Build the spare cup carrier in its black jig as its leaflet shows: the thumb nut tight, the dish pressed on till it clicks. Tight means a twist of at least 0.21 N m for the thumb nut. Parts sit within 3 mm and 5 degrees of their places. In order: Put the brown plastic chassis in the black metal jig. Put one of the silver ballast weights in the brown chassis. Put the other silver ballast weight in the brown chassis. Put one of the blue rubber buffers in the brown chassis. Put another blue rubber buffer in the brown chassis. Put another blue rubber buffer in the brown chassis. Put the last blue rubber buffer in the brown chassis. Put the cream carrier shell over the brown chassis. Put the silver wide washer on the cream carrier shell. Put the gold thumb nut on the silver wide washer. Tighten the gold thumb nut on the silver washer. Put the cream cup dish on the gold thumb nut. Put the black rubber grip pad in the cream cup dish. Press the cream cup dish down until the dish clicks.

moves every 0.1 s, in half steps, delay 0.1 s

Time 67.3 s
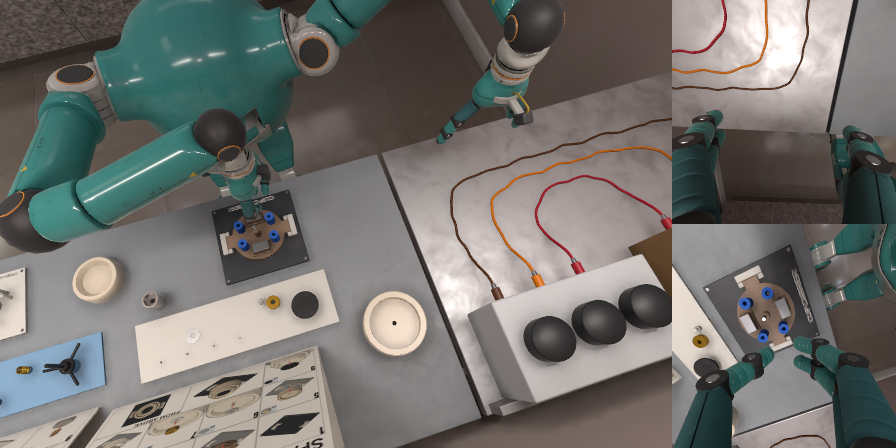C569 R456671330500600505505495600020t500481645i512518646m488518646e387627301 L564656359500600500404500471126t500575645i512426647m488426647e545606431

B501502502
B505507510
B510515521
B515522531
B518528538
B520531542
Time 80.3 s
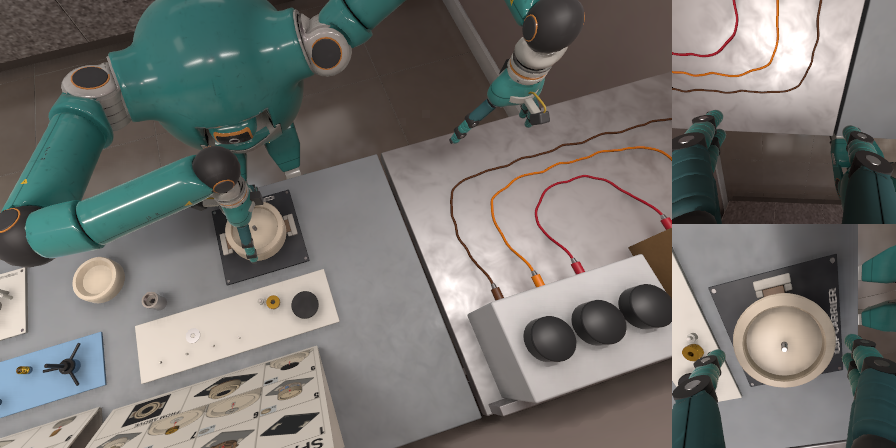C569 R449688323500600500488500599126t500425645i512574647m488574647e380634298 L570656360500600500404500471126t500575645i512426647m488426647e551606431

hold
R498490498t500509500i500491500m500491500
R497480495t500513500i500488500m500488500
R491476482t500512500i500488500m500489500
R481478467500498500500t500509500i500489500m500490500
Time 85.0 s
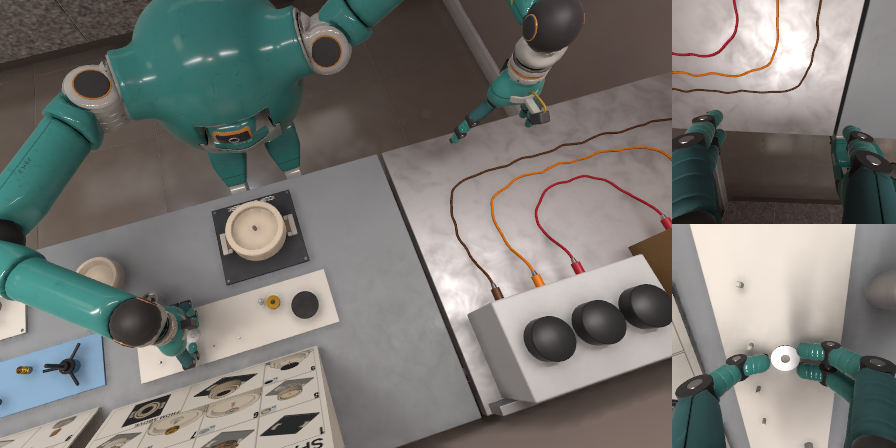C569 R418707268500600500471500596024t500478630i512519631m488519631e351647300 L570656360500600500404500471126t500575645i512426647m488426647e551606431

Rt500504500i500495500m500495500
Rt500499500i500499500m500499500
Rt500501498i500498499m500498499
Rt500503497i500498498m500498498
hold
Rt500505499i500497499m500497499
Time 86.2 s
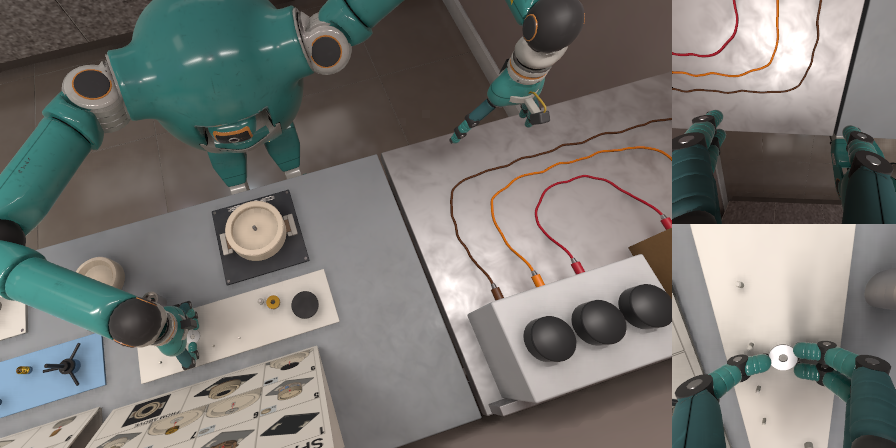C569 R418706268500600500471500596021t500479630i512517631m488517631e351647300 L570656360500600500404500471126t500575645i512426647m488426647e551606431

R500484500
R500480500
R503470507
R511458518
R526458544
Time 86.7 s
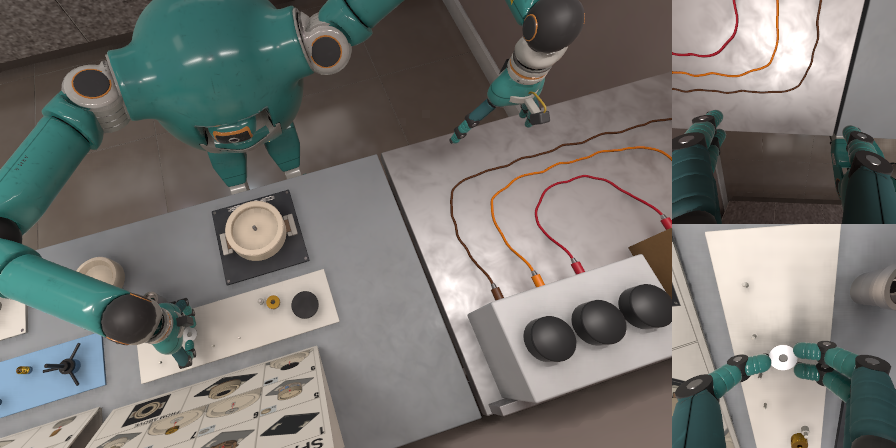C569 R419700269500600500472500596021t500479630i512517631m488517631e352645301 L570656360500600500404500471126t500575645i512426647m488426647e551606431

R540466569
R548474584e521480495
R553482591e525480494
R554486595
R556486598
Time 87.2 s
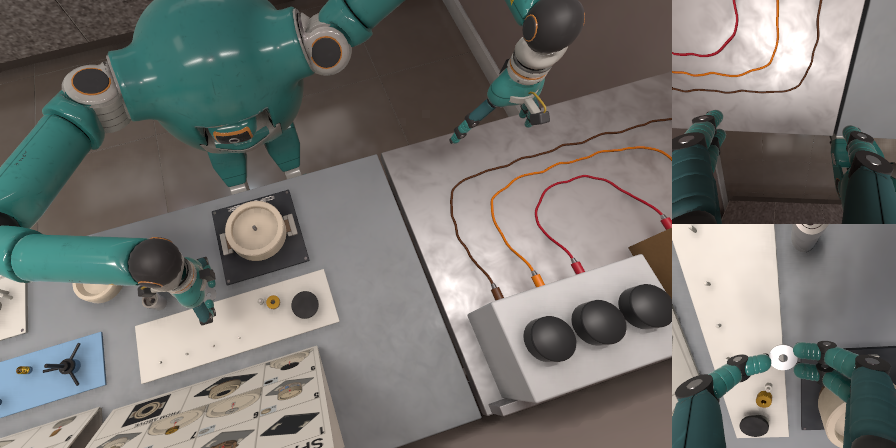C569 R431692290500600499471501596021t500479630i512517631m488517631e356640300 L570656360500600500404500471126t500575645i512426647m488426647e551606431

R554488595
R554488593
R551490591
R546496582e561488497
R535506560e545490499
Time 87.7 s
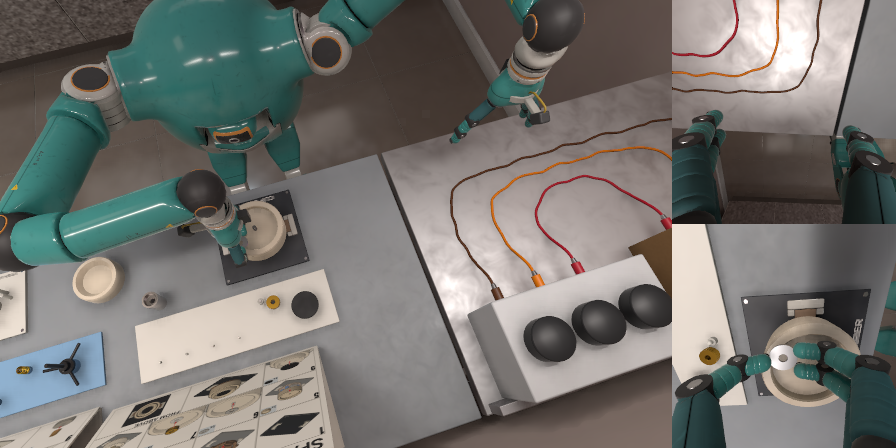C569 R445689315500600499471501596021t500479630i512517631m488517631e372638297 L570656360500600500404500471126t500575645i512426647m488426647e551606431

R522514540
R511512520
hold
hold
hold
R500500500
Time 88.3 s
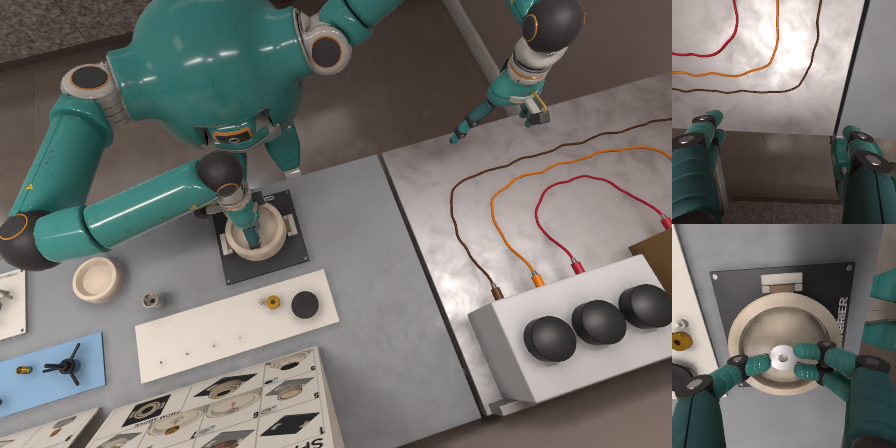C569 R450691323500600499471501596021t500479630i512517631m488517631e380637297 L570656360500600500404500471126t500575645i512426647m488426647e551606431

R498502502
R498508502
R500514502502500500500
R500516500
R500516500
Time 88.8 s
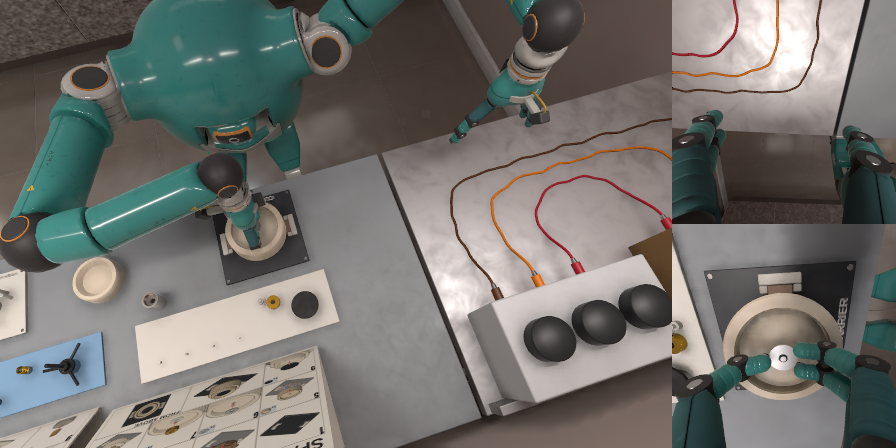C569 R449694323500600500471500596021t500479630i512517631m488517631e380638297 L570656360500600500404500471126t500575645i512426647m488426647e551606431

R500512500
R500504500
hold
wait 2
Rt500503499
Rt500501500i500499500m500499500
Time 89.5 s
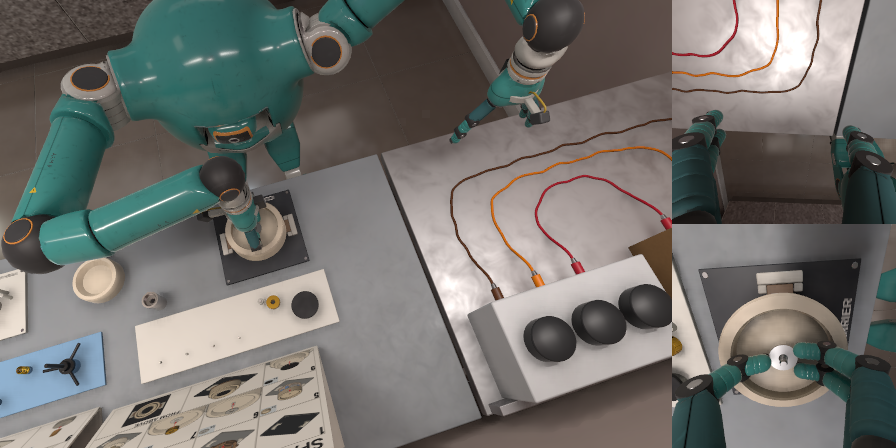C569 R449695323500600500471500596021t500479630i512517631m488517631e380639297 L570656360500600500404500471126t500575645i512426647m488426647e551606431

Rt500499500i500501500m500501500
Rt500498500i500503500m500503500
Rt500496500i500504500m500504500
Rt500498500i500505500m500504500
Rt500500499i500503499
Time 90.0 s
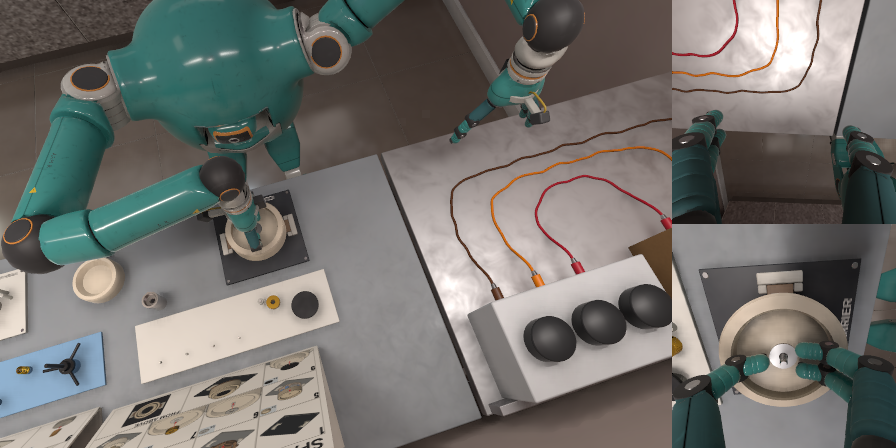C569 R449695323500600500471500596026t500476630i512520631m488520631e380639297 L570656360500600500404500471126t500575645i512426647m488426647e551606431

hold
R500498500
R500484500m500500499
R500470500
R500466500
R500472500
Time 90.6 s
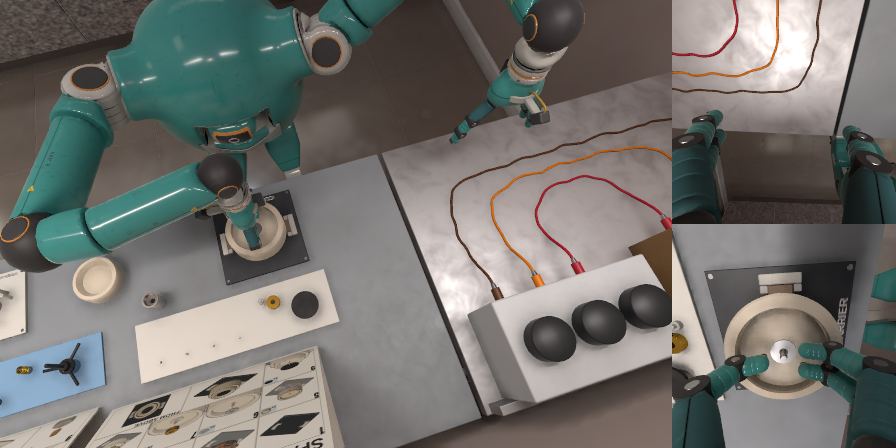C569 R449692323500600500472500596028t500477629i512522630m488521631e380638297 L570656360500600500404500471126t500575645i512426647m488426647e551606431

R500482500
hold
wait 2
Rt500499502i500502502m500502502
Rt500488511i500513511m500513511
Rt500471517i500532517m500532517
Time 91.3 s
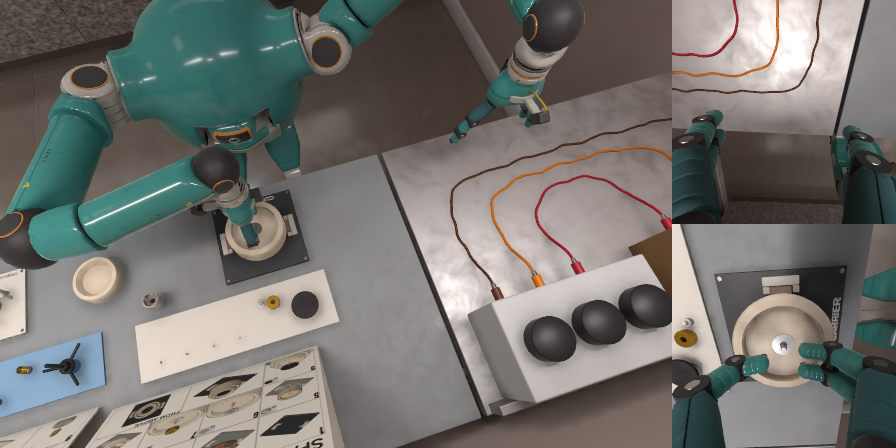C569 R449688323500600500471500596028t500477630i512522631m488521631e380636298 L570656360500600500404500471126t500575645i512426647m488426647e551606431

Rt500458515i500541515m500541515
Rt500460507i500536507m500537507
Rt500475500
Rt500488497i500512498m500513498
Rt500496498
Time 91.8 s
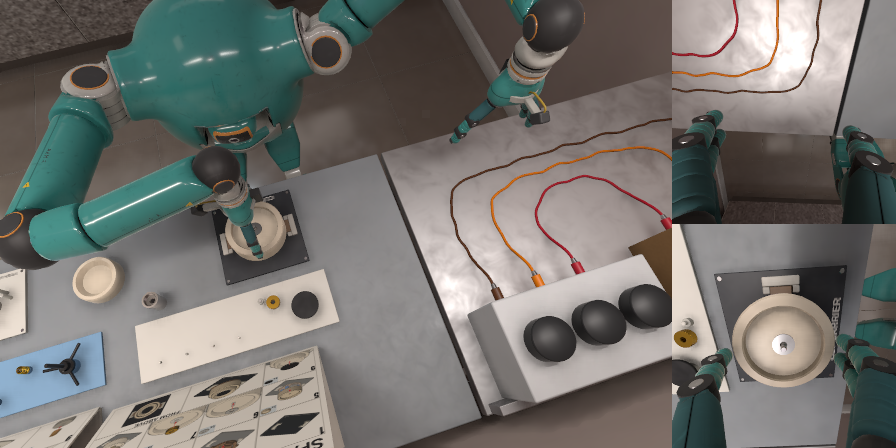C569 R449688323500600500471500596122t500429647i512568648m488568648e380636298 L570656360500600500404500471126t500575645i512426647m488426647e551606431

Ri500504499
R500496500t500508500i500492500m500492500
R500490500t500514500i500488500m500488500
R503484494
R504482484t500509499i500490499m500490499
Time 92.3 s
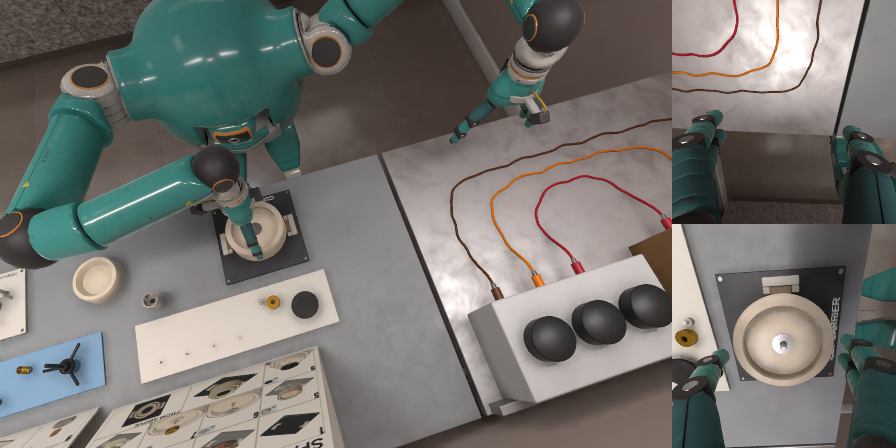C569 R449687323500600500471500596116t500433646i512566647m488566647e380635298 L570656360500600500404500471126t500575645i512426647m488426647e551606431

R506484475500502500500t500506500i500490500m500490500
R509488467498504500500t500505500i500489500m500489500
R510492461498506500500t500505500i500488500m500488500
R513496457500506500500t500506500i500489500m500489500
R513500455500506500500t500507500i500489500m500489500e504498501
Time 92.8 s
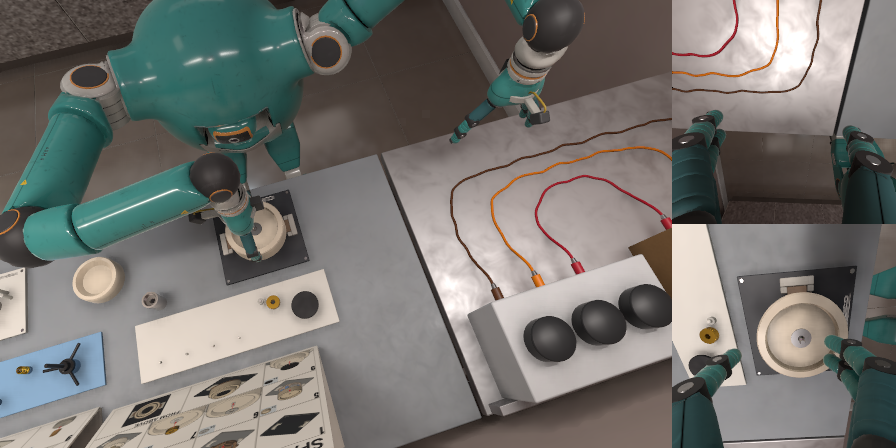C569 R451683316500600500474500597089t500444646i512550647m488551647e380634298 L570656360500600500404500471126t500575645i512426647m488426647e551606431

R511502453500504500500t500508500i500488500m500488500
R511502453498506500500t500509500i500488500m500488500
R514504452498506500500t500509500i500488500m500488500
R514504452500506500500t500509500i500488500m500488500
R511504453500506500500t500509500i500495500m500495500
